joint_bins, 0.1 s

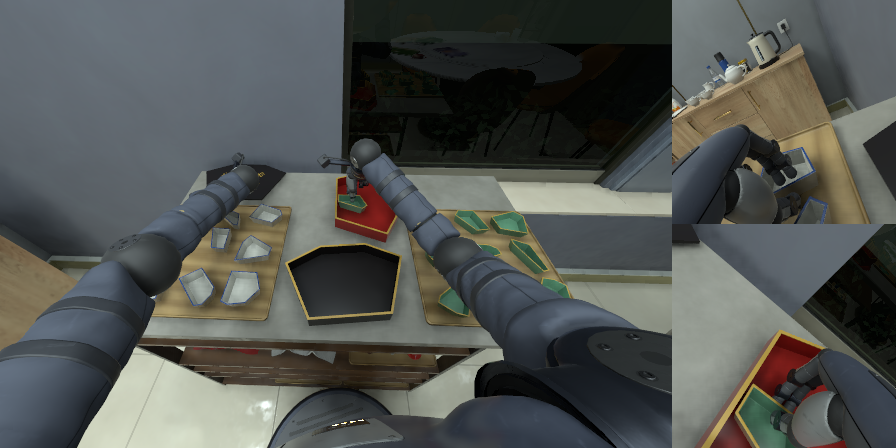R joints 47 20 -30 74 20 -84 35, 672 -227 837, -13 4 -99, 96 -25 -13, 0, tips 15 40 124, 23 54 125, 5 53 125, -10 43 56, -22 42 51. L joints 72 0 -84 28 23 -94 122, 719 223 834, 21 27 -94, -6 -95 -29, 14, tips 15 -32 124, 24 -61 125, 6 -62 125, -10 -40 66, -21 -39 60. Torso joints 663. Base. Head -16 49. Camera 126 -21 1371, 63 -18 -75, -27 -96 0

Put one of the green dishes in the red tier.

128 127 128 127 128 129 128 0 128 128 128 128 128 128 128 128 128 128 128 128 128 128 128 127 127 128 126 128 129 128 38 128 128 128 128 128 128 128 128 128 128 128 128 128 128 128 128 128 128 128 128 128
